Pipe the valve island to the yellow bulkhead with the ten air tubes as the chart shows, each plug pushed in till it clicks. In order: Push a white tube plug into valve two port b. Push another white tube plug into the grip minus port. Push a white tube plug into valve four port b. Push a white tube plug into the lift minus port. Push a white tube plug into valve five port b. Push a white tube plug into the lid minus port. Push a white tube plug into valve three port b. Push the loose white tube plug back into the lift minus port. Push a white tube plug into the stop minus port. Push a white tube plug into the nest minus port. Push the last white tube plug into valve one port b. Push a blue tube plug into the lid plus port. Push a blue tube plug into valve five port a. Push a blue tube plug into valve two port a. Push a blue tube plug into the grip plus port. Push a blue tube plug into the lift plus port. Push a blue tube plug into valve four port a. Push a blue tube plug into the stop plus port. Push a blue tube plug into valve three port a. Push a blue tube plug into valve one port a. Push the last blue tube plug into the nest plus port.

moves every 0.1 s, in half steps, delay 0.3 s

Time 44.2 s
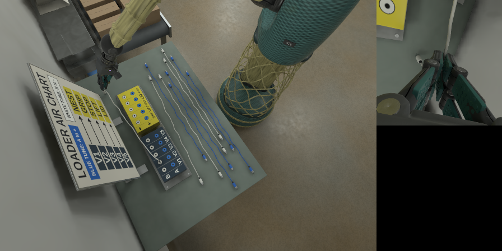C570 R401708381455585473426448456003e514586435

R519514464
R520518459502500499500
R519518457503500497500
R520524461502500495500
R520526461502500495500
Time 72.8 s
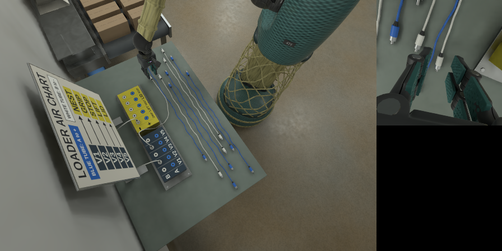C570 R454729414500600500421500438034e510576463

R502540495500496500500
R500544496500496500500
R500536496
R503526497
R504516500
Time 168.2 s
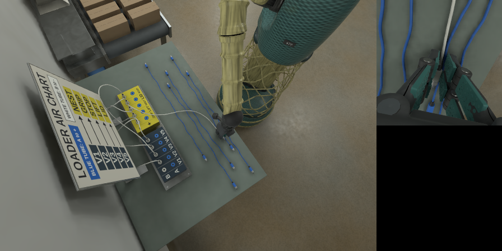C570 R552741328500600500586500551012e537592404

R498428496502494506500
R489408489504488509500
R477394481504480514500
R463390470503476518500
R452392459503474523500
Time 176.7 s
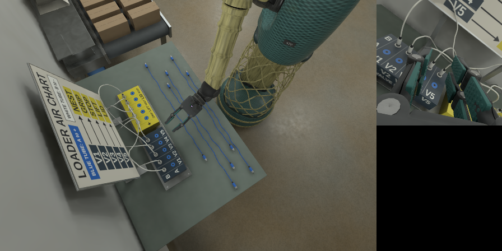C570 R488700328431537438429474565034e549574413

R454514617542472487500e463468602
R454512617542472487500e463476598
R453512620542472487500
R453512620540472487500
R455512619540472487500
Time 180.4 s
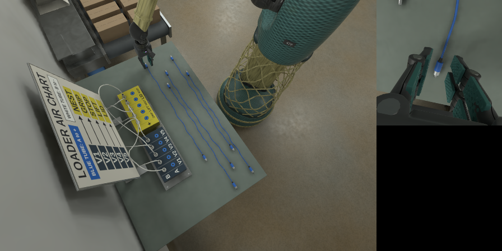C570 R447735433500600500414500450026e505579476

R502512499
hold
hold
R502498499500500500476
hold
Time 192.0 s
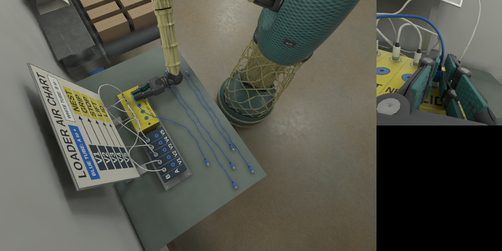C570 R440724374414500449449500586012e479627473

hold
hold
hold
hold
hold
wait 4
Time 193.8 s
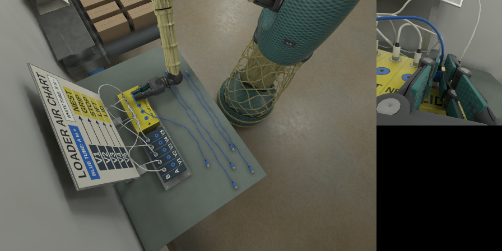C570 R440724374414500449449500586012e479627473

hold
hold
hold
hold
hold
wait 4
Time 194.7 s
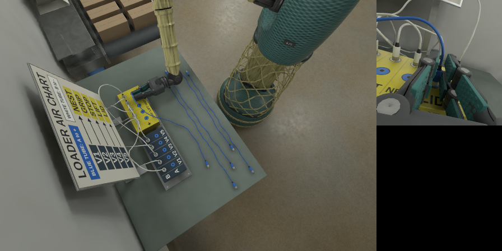C570 R440724374414500449449500586012e479627473

hold
hold
hold
hold
hold
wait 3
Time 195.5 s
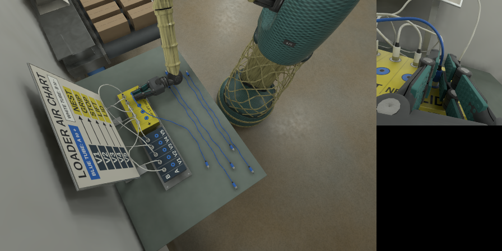C570 R440724374414500449449500586012e479627473

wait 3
R502500499500500500510
R502500499500500500509
hold
hold
R508496503
R516492508
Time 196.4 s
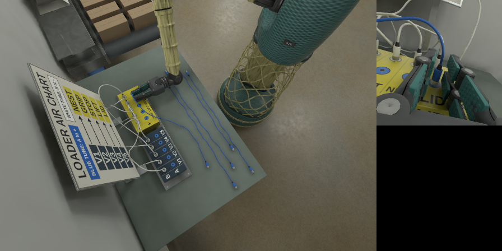C570 R440724374414500449449500586021e479627473

R531482517
R548468527
R557444532500500500513e506464545
R556418531e513448555
R552410521501498493500e513452581
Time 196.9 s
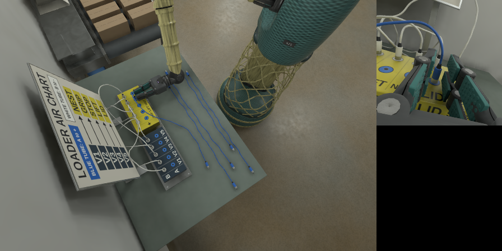C570 R443722376414500449449500586021e479626476

R551420498504494479500e515460587
R551436476508490466500e522452567
R559462449512490456500e525444524
R567484428512492447500e528440484
R566500420513496444500e530438453
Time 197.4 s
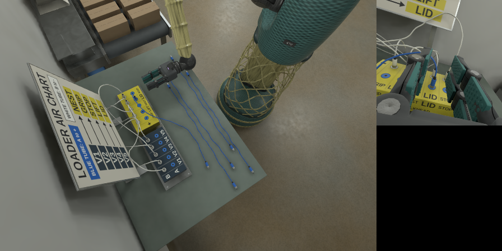C570 R458703382416508447447503585034e482614494

R561508422513500444500e534438436
R558510426514506446500e535442424
R556510431514512451500e537450417
R554510432513518453500e538458410
R552510433513522458500e535470409
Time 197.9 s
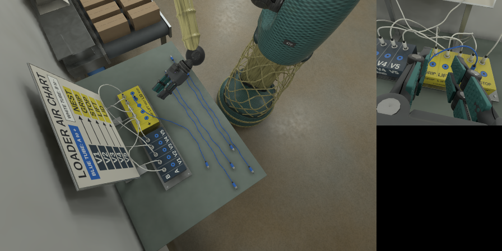C570 R475699364433551446448519583034e490598488

R554512432512526460500e532484406
R555512429510534461500
R558512426510540461500
R561512422508544462500
R561512422507546465500
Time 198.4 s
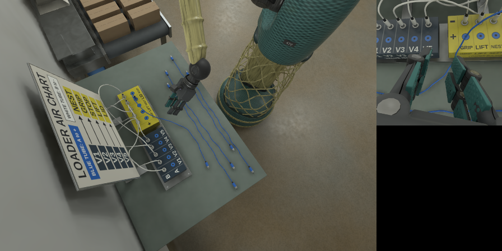C570 R489703345453581464474527593034e500588463

R561512422506550469500
R561512422505552472500
R561512422503552475500
R561510422501554478500
R562512422500554480500
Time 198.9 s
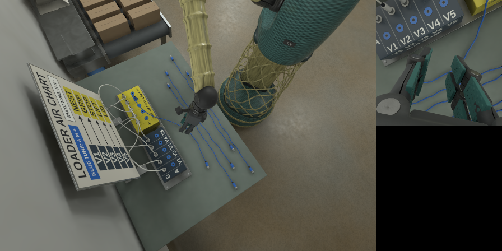C570 R505706323473595487525520595034e507595435

R562520420499554483500
R558530421500552485500
R547548437499546487500
R534562457498540490500
R516562480498530494500
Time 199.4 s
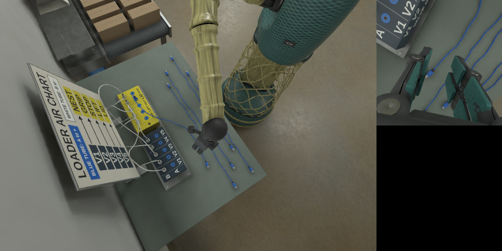C570 R522710301491600499572507569034e518605411

R503556497498518496500
R499540503499510498500
R498522501
R500508500
hold
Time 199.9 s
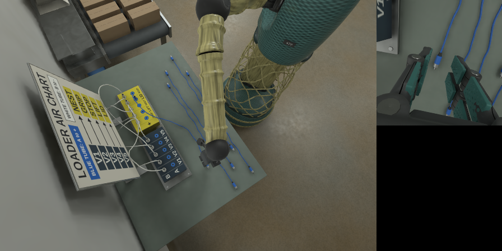C570 R530725291500600501591500542034e524617399

hold
hold
hold
R500500500
R498500501
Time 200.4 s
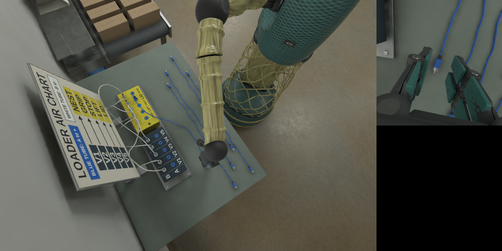C570 R530728291500600500592500540034e524618398

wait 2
R500502500500502500490
R503510501
R504520500
R504534500499502498500
R504544498
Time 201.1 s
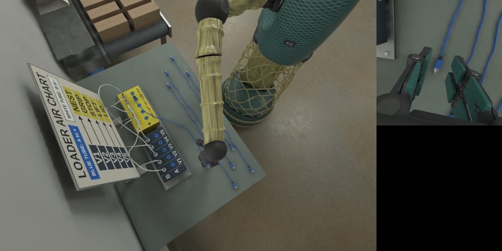C570 R529728291500600500592500540034e523618398

R502542499498502501500
R503532501
R503520501
R502512499
hold
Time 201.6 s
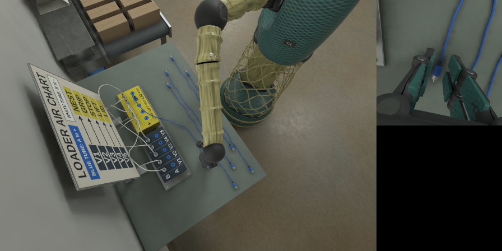C570 R530738291500600500592500538024e523623396

R500502500
R501500502500500500476
hold
hold
hold
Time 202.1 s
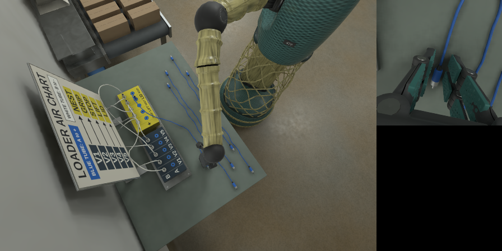C570 R530741291500600500593500538024e523625395

hold
hold
R502486499
R500472500
R498454501502492504500
R496442502503482507500
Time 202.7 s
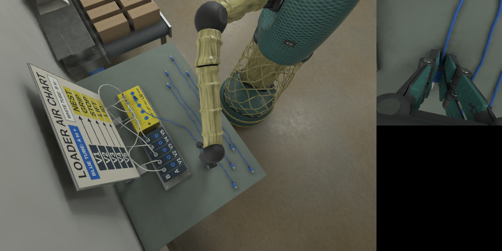C570 R530741291500600500593500538012e523625395

R492434506507470512500
R484432509508460518500
R474436515509454522500
R465442519509450527500
R457452522510450528500
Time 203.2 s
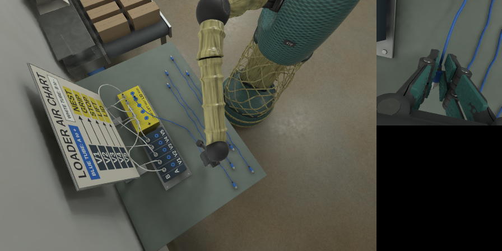C570 R529728292495600502587504550012e525617398

R453462527511450530500
R451470527509452531500
R447474529507452532500
R448480531505452533500
R446482531504454535500
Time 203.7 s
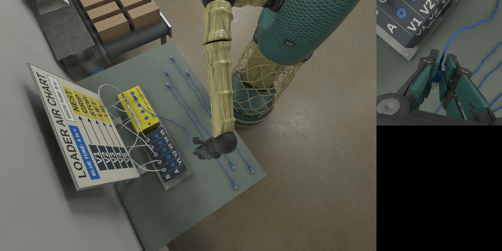C570 R519714297469595501552516584012e528604402

R445482530505456537500
R445482530504456540500
R443482530501458543500
R446480531499462544500
R445480530497466545500
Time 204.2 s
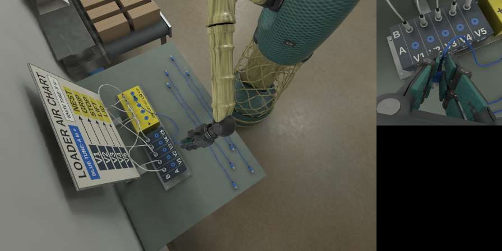C570 R504708305443581486504520598012e530592410

R443480530494472548500
R442486533491476551500
R440490532489480552500
R440502532486486554500e465550484
R443520530486492554500e429584491
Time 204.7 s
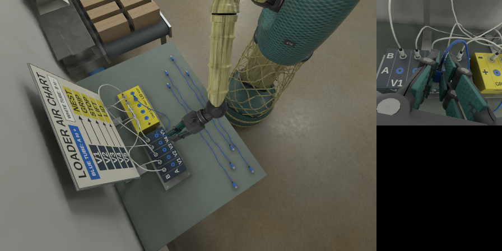C570 R489703314423551462463513592012e534583414

R454542524486496545500e412606496
R466556517487498531500e420606497
R481556510493500518500e450584489
R493548505
R498536501
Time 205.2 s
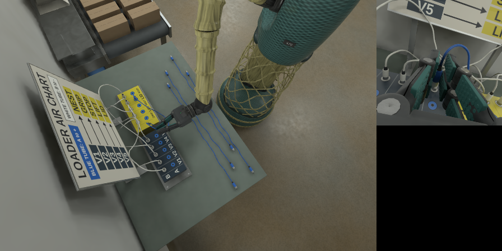C570 R473706322414509449449501586012e522598413

R498524501
R498512501
hold
hold
hold
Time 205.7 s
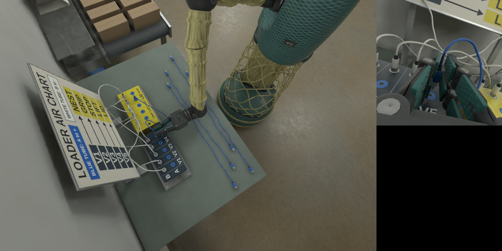C570 R470718323414500449449500586012e514613410

hold
R500508500
R500514500
R500516500
R502514499
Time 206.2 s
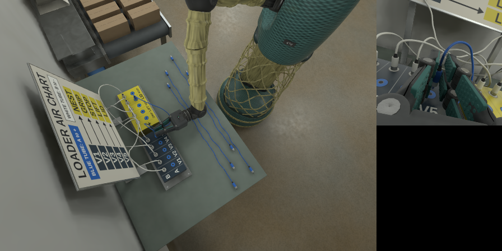C570 R470718323414500449449500586012e514613410

R502512499
R502516499
R502522499
R502528499e484526504
R500528500e476526515
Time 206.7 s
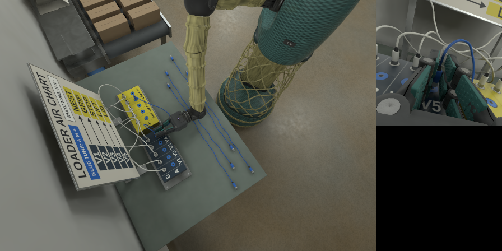C570 R470722323414500449449500586012e514616408

R500518500e477516518
R500506500
R500498500
hold
R502500499
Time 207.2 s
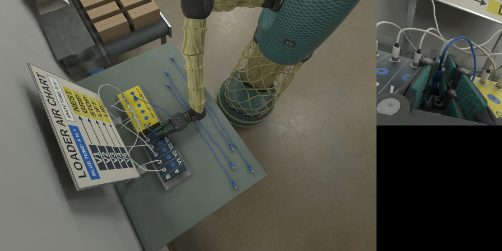C570 R470724323414498449449500586012e510621410

hold
hold
R502500499500500500510
R502500499500500500509
hold
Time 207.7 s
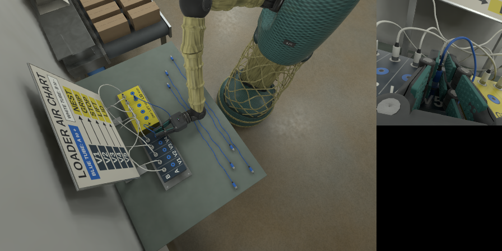C570 R470724323414500449449500586012e510620411

hold
R504498505
R515494511
R529484518
R543472525
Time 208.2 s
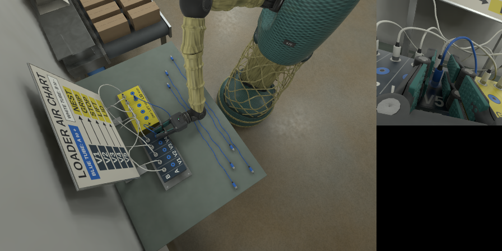C570 R470724323414500449449500586021e510620411

R554452531
R557424532e514430529
R558410523502500490513e516412543
R560412503507500475500e511406563
R563430480512502460500e509422561
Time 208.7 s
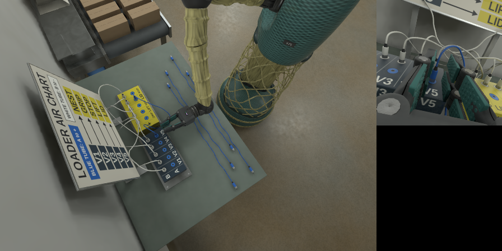C570 R481716329414500449449500586021e511613414

R569462458514506451500e511446541
R571488442515508448500e512472512
R570504436514512446500
R569510436512518447500
R568514439509522450500
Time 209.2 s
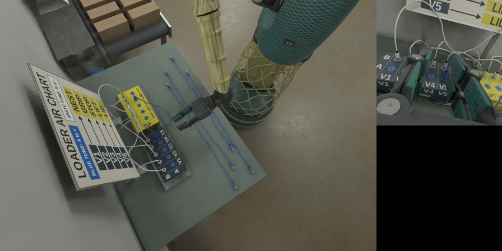C570 R498699325418531452452508587034e514593427

R569514436508526451500
R569514436506530452500
R566514440505534455500
R564514440503538460500
R566514440502540462500
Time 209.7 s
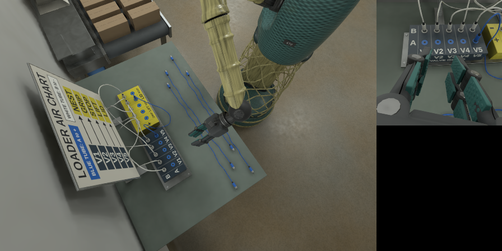C570 R517702308435571472478517596034e518596419

R566514440500542463500
R565514438499544466500
R567514437498546468500
R569514436495546472500
R569514436493548473500
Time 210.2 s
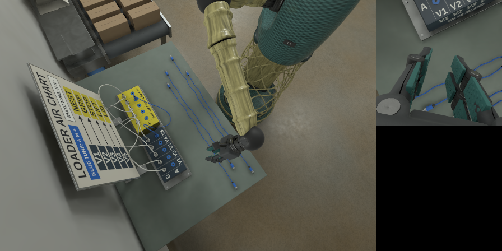C570 R535706291461592494522516596034e524609403

R569518436494548474500
R568528434493548477500
R560544442493544479500
R542556461493536483500
R521562478495528489500
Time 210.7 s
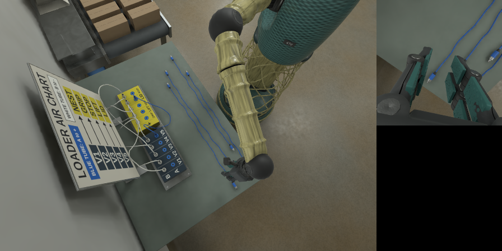C570 R554710273486599503566507575034e536624387

R508558492497520493500
R502548499496514495500
R498530501
R499514503
R501504502500502500500
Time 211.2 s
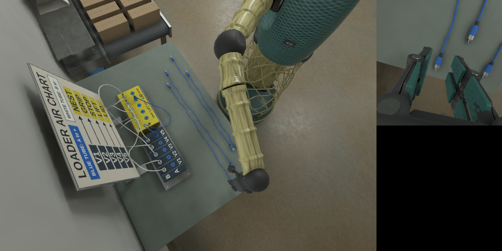C570 R562725265499600501585500553034e542638379

R500500500
hold
hold
R502508499500498500490
R503520501
R503536503
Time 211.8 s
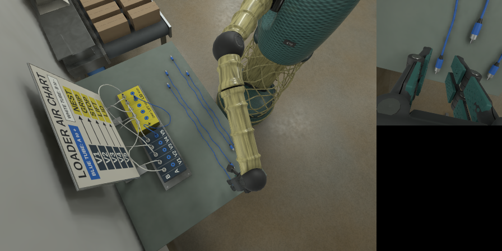C570 R562728265500600500586500551034e541640379

R503546503500498500500
R503542501
R503532501
R503520501
R503514501
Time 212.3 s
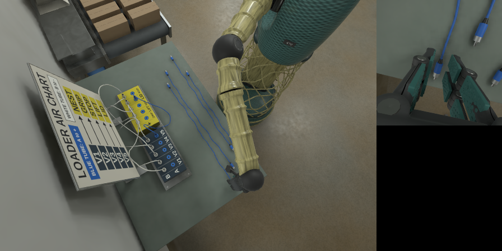C570 R563735265500600500585500552024e541644378

hold
R500502500
R500498500498500501476
hold
hold
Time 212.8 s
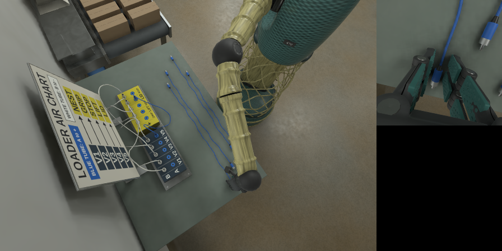C570 R563741265500600500585500552024e542647377

R500500500
hold
hold
R500488500
R500472500
R498452501502496506500
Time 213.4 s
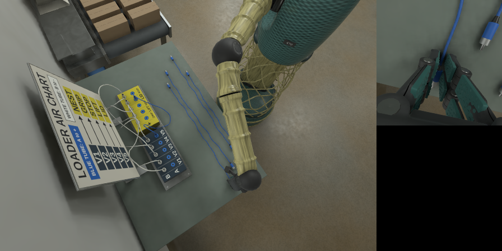C570 R563741265500600500585500552012e541646378

R494436502503490512500
R485426506503482523500
R472422512505476533500
R456426519507472543500
R441436525509468546500
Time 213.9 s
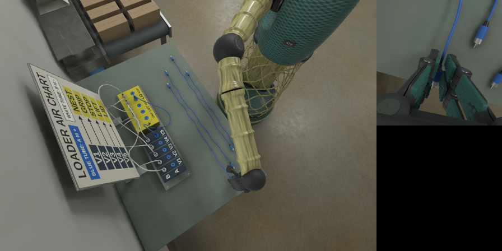C570 R562732266495600500583504555012e542640378

R430452530509466548500
R424466530511466547500
R422474531512468549500
R424480532512468549500
R424480532512468549500
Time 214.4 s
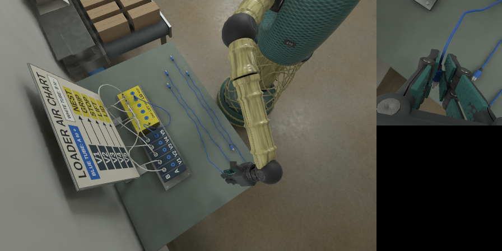C570 R549714271458591500559527576012e547621381

R423480533511468547500
R423480533512468549500
R423480533514468548500
R423478533514468548500
R423478533511468547500
